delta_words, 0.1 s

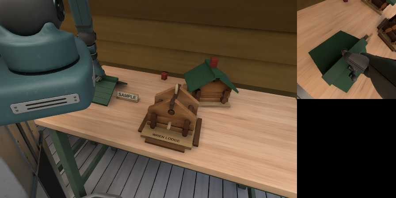R -295 474 848, -58 80 17, 77 60 -21, 0, tips 66 85 76, 23 51 73, 6 34 82. Base. Camera 1375, 1 57 82, 100 -2 0

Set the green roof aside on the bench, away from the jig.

R right 0 tipaway 0t485507496i500500500m500500500
